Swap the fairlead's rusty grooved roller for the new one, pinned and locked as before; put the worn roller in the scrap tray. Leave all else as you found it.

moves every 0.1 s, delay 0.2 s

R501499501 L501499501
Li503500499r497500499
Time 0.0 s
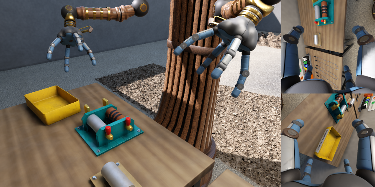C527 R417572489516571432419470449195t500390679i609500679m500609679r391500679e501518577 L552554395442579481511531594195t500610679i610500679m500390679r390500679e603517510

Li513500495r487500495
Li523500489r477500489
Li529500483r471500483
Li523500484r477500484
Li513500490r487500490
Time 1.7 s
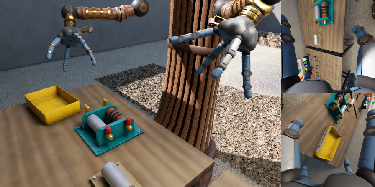C527 R417572489516571432419470449195t500390679i643500660m500609679r357500660e501518577 L552554395442579481511531594195t500610679i644500659m500390679r356500659e603517510

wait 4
Rt500501500 L500500501t500499500i502500498m500501500r498500498
R501500504t500506500m500494500 L496501505500501500500t500494500m500506500
R502501508501501500500t500512500m500489500 L492503511500503499500t500488500m500512500
R504502514503502500500t500511500m500489500 L484505519500506497500t500489500m500512500
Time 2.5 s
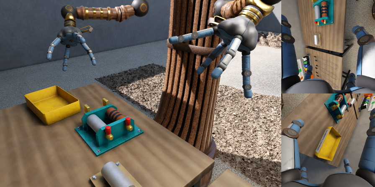C527 R417572489516571432419470449195t500391679i646500657m500609679r354500657e501518577 L552554395442579481511531594195t500609679i644500660m500390679r356500660e603517510

R507503521504503500500t500509500m500489500 L476508527500509496500t500491500m500511500
R509505528505503499500t500506500m500489500 L470510533501511496500t500494500m500511500
R509506532505504499500t500505500m500489500 L468511536501512496500t500495500m500511500
R509507532506504499500t500505500m500489500e515501513 L467511536501512496500t500495500m500511500
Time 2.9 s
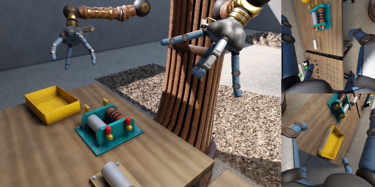C527 R418573495515574434418472450173t500404679i646500657m500596679r354500657e505518579 L544557403443581486521530593172t500596679i643500660m500404679r357500660e604517513

R509506532506504499500t500507500m500489500 L467511536501512496500t500493500m500511500
R510507534507504499500t500507500m500489500 L467511536501513496500t500492500m500511500
R510507536507504499500t500508500m500489500 L467511536501513496500t500492500m500512500
R511507535506504499500t500508500m500489500 L467511536501512495500t500492500m500512500
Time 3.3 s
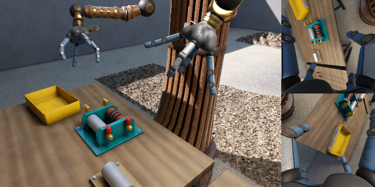C527 R422576508512579439415477453152t500411679i646500657m500583679r354500657e512519584 L530562419447585497539527588152t500589679i643500660m500418679r357500660e607516516

R511507536507504499500t500508500m500489500 L467511537501512495500t500492500m500512500
R511507536507504499500t500508500m500488500 L467512537501512496500t500492500m500512500
R510507535507504499500t500508500m500488500 L467512536501512496500t500492500m500512500
R511508535507504499500t500508500m500488500 L466511536501512496500t500492500m500512500
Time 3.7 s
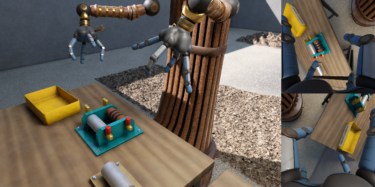C527 R427580524510584447411483457129t500421679i646500657m500570679r354500657e520518589 L516568436455589508557523579127t500579679i643500660m500432679r357500660e608516515

R510507535507504499500t500510500m500487500 L466511536501513496500t500489500m500512500
R510507535506504499500t500512500m500487500 L467511536501513496500t500488500m500513500
R510507536507505499500t500512500m500487500 L467511536501512496500t500488500m500513500
R511507536507505499500t500513500m500487500 L467511536501512496500t500487500m500513500
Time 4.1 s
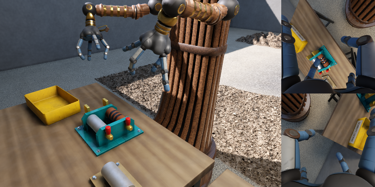C527 R431583540508589455409488461104t500432679i646500657m500555679r354500657e527517593 L501573452463591516572517567102t500568679i643500660m500446679r357500660e605518509

R511507535507504499500t500513500m500487500 L467511536501512496500t500487500m500513500
R510506533506504499500t500513499m500487499 L467511536501512496500t500487500m500513500
R510506531506504499500t500513499m500486499 L467511536501512496500t500487500m500513500
R510507531506504499500t500513500m500487500 L467511536501512496500t500487499m500506499
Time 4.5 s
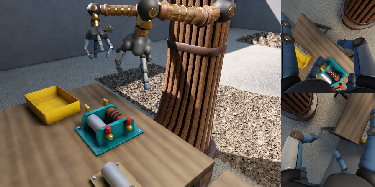C527 R435587556506593464406493467072t500448679i646500657m500540680r354500657e534516597 L486579469473594523584511552070t500551679i643500660m500461679r357500660e597519501

R510507532507504499500t500511500m500495500 L467511535501512496500t500487499m500506499
R509505528506503499500t500511500m500495500e507496513 L469510533501511496500t500487500
R507504523504502500500t500512500e505496513 L473508530501510497500t500498499m500505498
R505503516503502500500t500503499i500500501m500494498r500500501 L481505521501507499500t500488494i500500499m500522489r500500499
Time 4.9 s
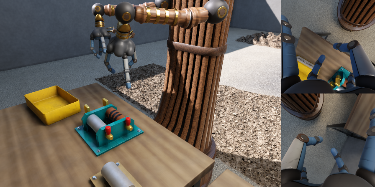C527 R440590570506596472404498473042t500464679i646500657m500526679r354500657e539514599 L472584485485595528593504536043t500535679i643500660m500472679r357500660e584518491

R504501509t500513493i497500503m500477488r503500503 L490503513501504500500t500496500i503500497m500501500r497500497
R503500503t500504500i500500501m500499500r500500501 L497501505501502500500t500491497i502500498m500509496r498500498
R502499501501500500500t500508497i498500502m500492495r502500502 Lt500483491i501500499m500520487r499500499
Rt500514492i495500504m500483488r505500504 Lt500502502i505500495m500493504r495500495
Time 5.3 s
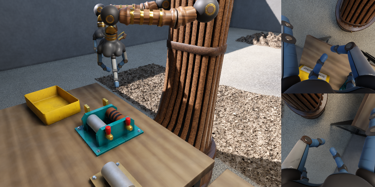C527 R441592578506597476403500475024t500474677i646500658m500518676r354500658e541513602 L463588495492595529597500525018t500523676i640500662m500486673r360500662e572516485

Rt500498502i501500499m500508503r499500499 L501499500t500499500i503500497m500501500r496500497
Ri504500496r496500496 Lt500511507i505500496m500481510
Ri505500496m500518510r495500496 Lr495500496
R502499500i505500496r495500496 Lr497500497
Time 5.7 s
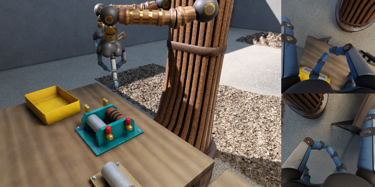C527 R442592578506597477403500475000t500487672i640500663m500505669r360500663e541513602 L463587496493595530597500525013t500519676i640500663m500486674r360500663e572516485

L502499500t500501500i504500496r498500498
Ri502500498r498500498 Lt500501500i503500497r498500498
Ri502500498r498500498 Li503500497r496500496
Li505500496
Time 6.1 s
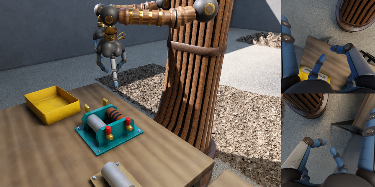C527 R442592578506597477403500475026t500477679i644500659m500523679r355500659e541513602 L463587496492595530597500525028t500524679i643500660m500476678r357500660e572516485

Ri503500497
Li503500497 B502501503
B510505511
B520512522
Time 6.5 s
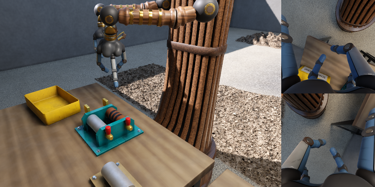C527 R442592578506597477403500475026t500477679i644500660m500523679r356500660e541513602 L463587496492595530597500525029t500525679i646500658m500476679r357500660e572516485

R501499496 B530518533
B538523542
B544527549
B548531554
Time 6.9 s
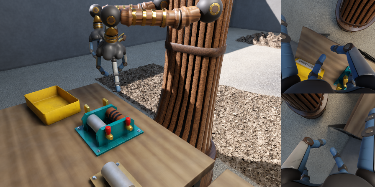C527 R438592558508597477405500468026t500477679i644500660m500523679r356500660e536513592 L465587477490595529595500532030t500525679i646500657m500476679r357500660e574516476

B550532557
L502498502 B549531557
B546529554
B542527549
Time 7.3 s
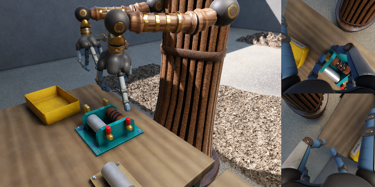C527 R433592510512597479412500452026t500477679i644500660m500523679r356500660e525513563 L473588435485595527588500547030t500525679i646500657m500476679r357500660e581516454

B536523542
B528517532
B518511521
B508505510
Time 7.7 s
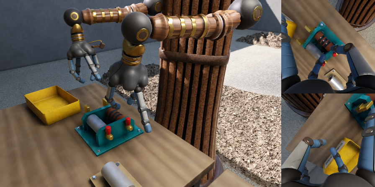C527 R436592471514597481420500441026t500477679i644500660m500523679r356500660e519513534 L486587403481595525580500559030t500525679i646500657m500476679r357500660e591516436

hold
hold
hold
hold
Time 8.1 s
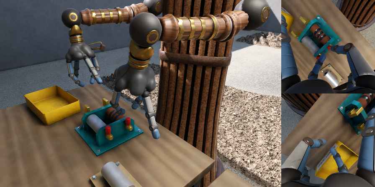C527 R437592464515597481421500438026t500477679i644500660m500523679r356500660e518513527 L489587398481595525579500561030t500525679i646500657m500476679r357500660e594516432

hold
hold
hold
hold
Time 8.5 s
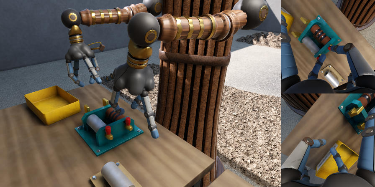C527 R437592464515597481421500438026t500477679i644500660m500523679r356500660e518513527 L489587397481595525579500561030t500525679i646500657m500476679r357500660e593516431

hold
L501501502498500499500
L501504501496500497500
L501509502494500495500
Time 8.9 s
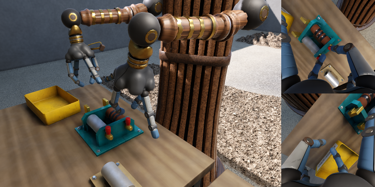C527 R437592464515597481421500438026t500477679i644500660m500523679r356500660e518513527 L489587397481595524579500562030t500525679i646500657m500476679r357500660e593516431

L500513503492499494500
L500516504492499494500
L501517504494500496500t500497500m500502500r497500497
L501516503t500495500m500504500
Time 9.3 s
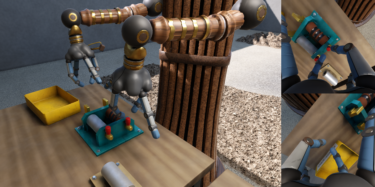C527 R437592464515597481421500438026t500477679i644500660m500523679r356500660e518513527 L489592398488598515578500562030t500525679i646500657m500476679r357500660e592516431

L501513501m500505500
L501506501500500500500t500495500m500505500
Lt500495500m500505500
Lt500495500m500505500
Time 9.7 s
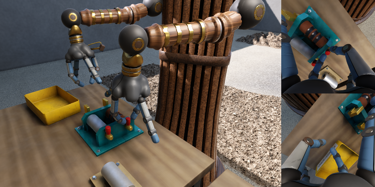C527 R437592464515597481421500438026t500477679i644500660m500523679r356500660e518513527 L489599399491599511579500562021t500520679i646500657m500479679r358500661e591515431

Lt500495500m500505500
Lt500494496i499500501m500510494r497500497
Lt500481487i494500506m500529480r500500499
Lt500469476i493500506m500544462r504500503
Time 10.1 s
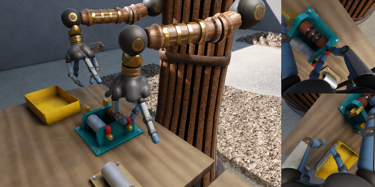C527 R437592464515597481421500438026t500477679i644500660m500523679r356500660e518513527 L489599399491599511579500562014t500516680i646500657m500482680r358500661e590515431

Lt500467474i492500506m500547458r506500505
L501497500i492500506r506500504
Li492500506r504500503
Li492500505r504500502
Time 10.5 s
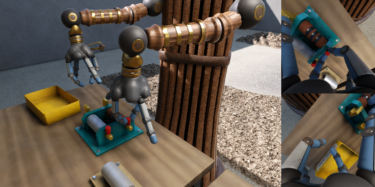C527 R437592464515597481421500438026t500477679i644500660m500523679r356500660e518513527 L489599399491599511579500562010t500514677i638500664m500484678r366500667e590515431

Li492500505r505500503
Lt500468476i492500505
Li492500505r506500504
L502494500i491500505r506500503
